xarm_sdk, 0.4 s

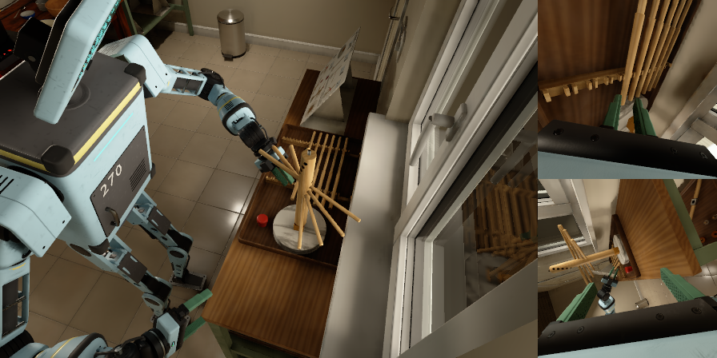R 404 -249 958, 42 83 -37, -17 -33 -93, 110. L 502 258 891, 69 -25 -68, 69 -7 72, 21. Base. Camera 642 -460 1815, -17 60 -78, 96 27 -1
right.set_servo_cartesian([404.2, -248.9, 958.2, -111.9, -0.2, -27.1])
right.set_gripper_position(850)
left.set_servo_cartesian([501.9, 257.7, 891.1, 133.3, 7.2, 77.0])
left.set_gripper_position(166)
base.move(0.0, 0.0, 0.0)

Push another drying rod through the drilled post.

right.set_servo_cartesian([404.2, -248.9, 958.1, -111.8, -0.2, -27.1])
left.set_servo_cartesian([510.1, 255.5, 884.7, 133.5, 7.0, 81.1])
base.move(0.0, 0.1, 0.0)
